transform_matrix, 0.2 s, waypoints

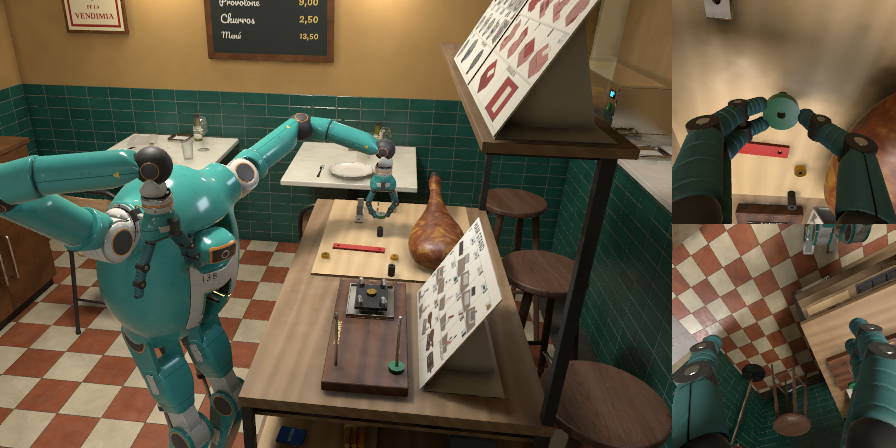R 301 -321 1194, 0 0 -100, 0 100 0, 126, tips 0 -75 146, 12 74 147, -12 74 147. L 340 644 977, 0 -1 -100, 90 43 0, 29, tips 0 23 145, 12 -24 146, -12 -23 146. Base. Camera 1078 -1000 1767, -44 79 -42, 87 50 1
right matrix: -1.000 -0.001 0.001 0.301 -0.001 1.000 -0.004 -0.321 -0.001 -0.004 -1.000 1.194; gripper: 0.126; thumb: 0.000 -0.075 0.146; index: 0.012 0.074 0.147; middle: -0.012 0.074 0.147
left matrix: -0.427 0.904 0.002 0.340 0.904 0.428 -0.005 0.644 -0.006 0.000 -1.000 0.977; gripper: 0.029; thumb: 0.000 0.023 0.145; index: 0.012 -0.024 0.146; middle: -0.012 -0.023 0.146
base: 0.000 0.000 0.000

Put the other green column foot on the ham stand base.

right matrix: -1.000 -0.001 0.001 0.301 -0.001 1.000 -0.003 -0.321 -0.001 -0.003 -1.000 1.194
left matrix: -0.449 0.893 0.008 0.364 0.893 0.449 -0.013 0.588 -0.015 0.001 -1.000 0.993; gripper: 0.014; thumb: 0.000 0.015 0.142; index: 0.012 -0.017 0.144; middle: -0.012 -0.017 0.145
